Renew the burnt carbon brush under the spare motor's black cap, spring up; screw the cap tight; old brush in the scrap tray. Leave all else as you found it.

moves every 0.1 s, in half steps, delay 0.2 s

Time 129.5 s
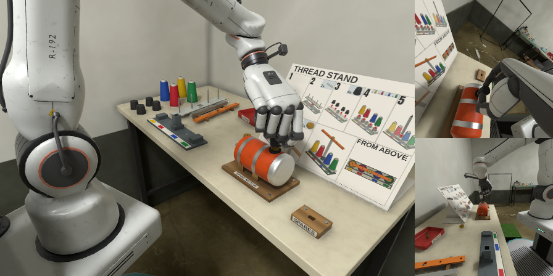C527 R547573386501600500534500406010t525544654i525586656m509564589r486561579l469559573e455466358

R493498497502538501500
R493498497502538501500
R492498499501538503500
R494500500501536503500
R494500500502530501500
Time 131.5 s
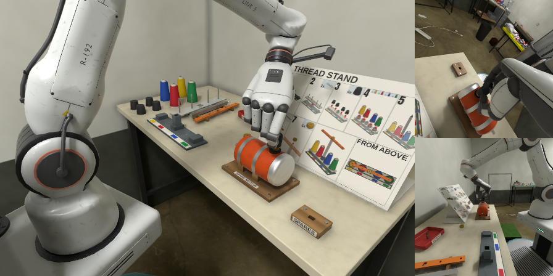C527 R546573387500600500458500409010t519543654i525585656m509564589r486561579l469559573e472474367

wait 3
Rt508517493i503487494
Rt503507498i501494498
Rt500499500i499500500
R501498498i499501500
Rt500498500i499502500
Rt501498500i500502500
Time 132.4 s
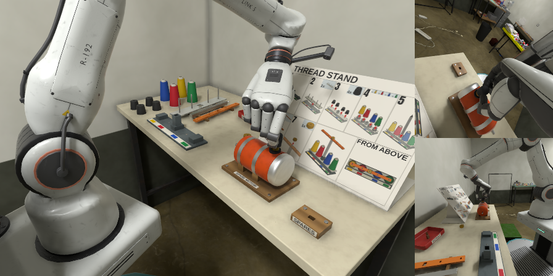C527 R546572387500600500460500408012t519542654i525586656m509564589r486561579l469559573e471473367

Rt501496500i500505499m500500501r500500501l500500501
Rt502491500i499513500m500499507r500500504l500500504
Rt498488508i497516506m500499508r500498505l501497507
Rt499491507i497512507m500500508r500497509l502495506
Rt500496504m500500508r500499506l501497506
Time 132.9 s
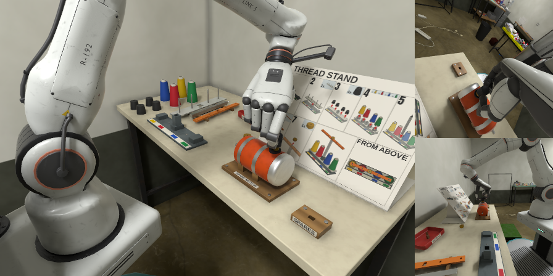C527 R546572387500600500460500409024t521535655i524596656m509563593r486561582l468559575e472473367

Rt502499501m500499507r500501505l501499505
Rm500498506r500500503
Rr500500503l501500502
R498496499t501500500r500499502l500500501
R498488499r500499502
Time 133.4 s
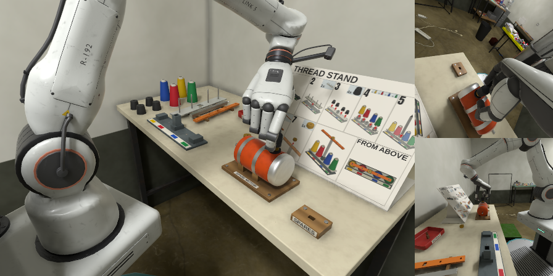C527 R546572387500600500460500409034t521528661i522605663m509562604r486559591l470555584e472473367

R499480497
R499470497r500499501
R498462499
R498452499
R498446499
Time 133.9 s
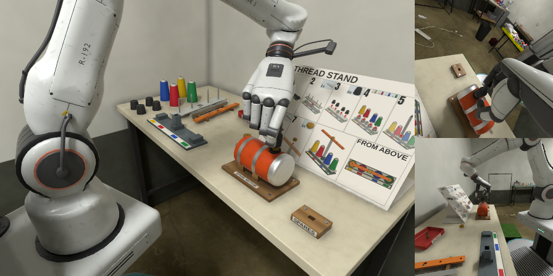C527 R546567387500600500460500409034t522528661i522605663m509561605r486558593l469555584e470472366

R498438499
R498432499
R499434497
R499444497
R500468500
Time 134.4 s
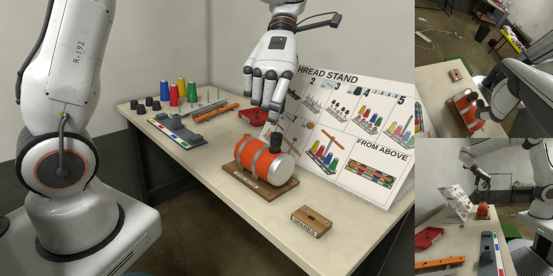C527 R546551387500600500460500409034t522528661i522605663m509561605r486557594l469555584e467471364

R500488500
hold
R498500499
hold
hold
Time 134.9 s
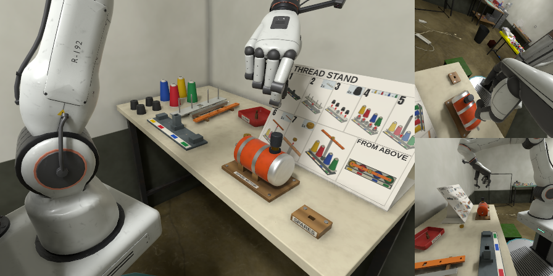C527 R546545387500600500460500409034t522528661i522605663m509561605r486557594l469555584e467471364

hold
hold
hold
hold
hold
